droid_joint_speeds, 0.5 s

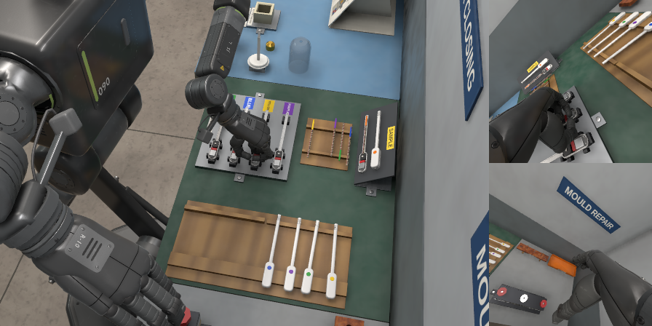R joints 41 111 -10 125 105 -73 31, 310 -383 494, 0 0 -100, 100 0 0, 96, tips 15 -12 123, 21 106 124, 4 106 125, -13 107 122, -28 104 102. L joints 27 53 -92 127 -11 -80 102, 253 188 18, 1 0 -100, -99 -17 0, 0, tips 18 -38 106, 19 -55 108, 6 -43 74, -10 -40 67, -21 -39 59. Torso joints 381. Base. Camera 532 -590 1102, -22 56 -80, 93 36 0

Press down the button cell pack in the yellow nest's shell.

[-0.01, 0.00, 0.01, 0.00, 0.00, 0.00, 0.00, 0.00, 0.000, 0.000, 0.000, 0.000, 0.000, 0.000, 0.000, 0.000, 0.000, 0.000, 0.000, 0.000, 0.000, 0.000, 0.000, -0.02, -0.02, 0.00, -0.05, -0.02, 0.03, 0.01, 1.00, 0.000, 0.000, 0.000, -0.001, -0.003, 0.001, 0.000, 0.000, 0.000, 0.000, 0.000, 0.000, 0.000, 0.000, 0.000, 0.000, 0.000, 0.000, 0.000]
